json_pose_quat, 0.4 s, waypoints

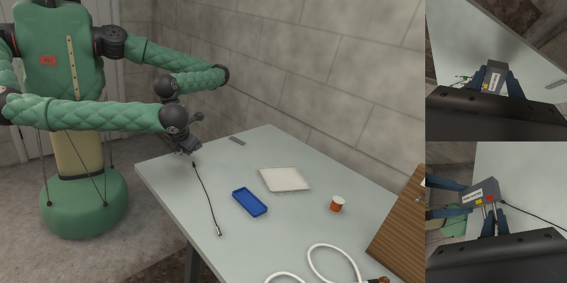R 771 385 92, -37 38 -84, 85 51 -14, 7. L 685 394 88, 35 21 -92, -52 86 0, 43. Camera 1514 80 616, -76 41 -51, 42 90 10
{"right": {"position": [0.771, 0.385, 0.092], "rotation": [0.270, -0.487, -0.827, -0.074], "gripper": 0.007}, "left": {"position": [0.685, 0.394, 0.088], "rotation": [0.199, -0.262, 0.943, 0.054], "gripper": 0.043}}

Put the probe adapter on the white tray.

{"right": {"position": [0.774, 0.377, 0.092], "rotation": [0.275, -0.484, -0.827, -0.075], "gripper": 0.000}, "left": {"position": [0.689, 0.385, 0.088], "rotation": [0.197, -0.273, 0.940, 0.057], "gripper": 0.033}}
